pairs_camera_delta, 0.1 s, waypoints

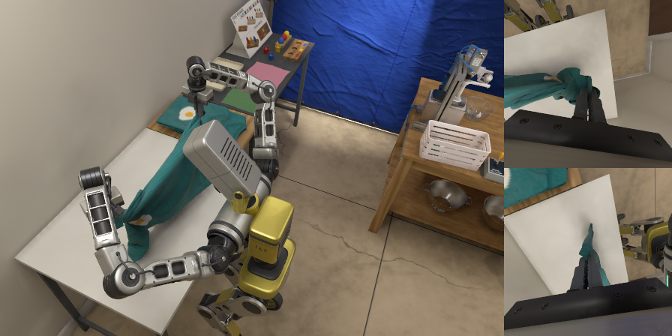R -208 -216 1479, -4 68 73, 87 38 -31, 4. L -451 171 1186, -5 68 74, -77 44 -46, 4. Base. Camera 1385, 4 -68 -73

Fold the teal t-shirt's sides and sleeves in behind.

R: position x=+4 y=-21 z=-9 rotation rx=+0.4 ry=-3.0 rz=-3.0 grip=-4 | L: position x=+10 y=+7 z=-7 rotation rx=-0.7 ry=+1.4 rz=+0.6 grip=-4 | base forward=+0 left=+0 turn_left=+0.0
